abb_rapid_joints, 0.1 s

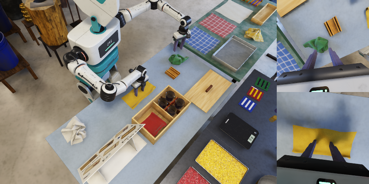R joints 88 13 -105 98 -95 75 -79, 396 -8 16, 0 0 -100, 26 97 0, 58. L joints 112 66 -113 84 99 -88 -15, 482 447 157, 1 0 -100, -53 -85 0, 52. Torso joints 369. Base. Camera 757 -686 1211, -26 48 -84, 85 53 4
T_ROB_R: MoveAbsJ [87.5,13.2,-105.3,98.3,-95.0,74.9,-78.9], vmax, fine, tool0;
T_ROB_R: g_MoveTo 58.2;
T_ROB_L: MoveAbsJ [112.4,65.6,-113.3,84.4,99.4,-87.8,-15.5], vmax, fine, tool0;
T_ROB_L: g_MoveTo 52.0;
Set_torso [369.3];
Set_base [0.0,0.0,0.0];

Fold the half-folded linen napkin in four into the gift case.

T_ROB_R: MoveAbsJ [87.2,13.2,-105.5,98.1,-95.3,74.7,-78.9], vmax, fine, tool0;
